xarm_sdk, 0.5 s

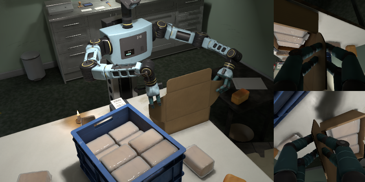R 554 -138 243, 9 15 -98, -86 51 0, 0, tips 18 -12 129, 19 0 129, -19 11 130, -19 -2 129. L 607 259 200, 17 -65 -74, 97 25 0, 0, tips 18 13 129, 19 0 128, -19 -8 131, -19 5 131. Base. Camera 1425 -741 1064, -72 41 -57, 53 85 -6
right.set_servo_cartesian([553.8, -137.6, 243.0, 180.0, 10.0, -120.8])
right.set_gripper_position(0)
right.move_thumb(18.1, -12.3, 129.4)
right.move_index(18.6, 0.5, 129.0)
right.move_middle(-18.6, 11.3, 129.9)
right.move_ring(-18.6, -1.8, 128.7)
left.set_servo_cartesian([607.3, 259.0, 200.0, 179.6, 42.4, 104.3])
left.set_gripper_position(0)
left.move_thumb(18.2, 12.6, 128.9)
left.move_index(18.6, -0.3, 127.9)
left.move_middle(-18.6, -8.2, 130.5)
left.move_ring(-18.6, 4.5, 130.8)
base.move(0.0, 0.0, 0.0)

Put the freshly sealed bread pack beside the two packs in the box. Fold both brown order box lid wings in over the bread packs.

right.set_servo_cartesian([532.9, -122.6, 243.2, 180.6, 11.1, -139.7])
right.move_thumb(18.4, 9.7, 116.8)
right.move_index(18.6, -30.4, 103.1)
right.move_middle(-18.6, -21.8, 107.5)
right.move_ring(-18.6, 26.5, 106.3)
left.set_servo_cartesian([577.8, 250.2, 198.1, 178.8, 42.4, 123.0])
left.move_thumb(18.5, -8.8, 117.3)
left.move_index(18.6, 26.9, 106.2)
left.move_middle(-18.6, 28.2, 103.2)
left.move_ring(-18.6, -31.1, 102.2)
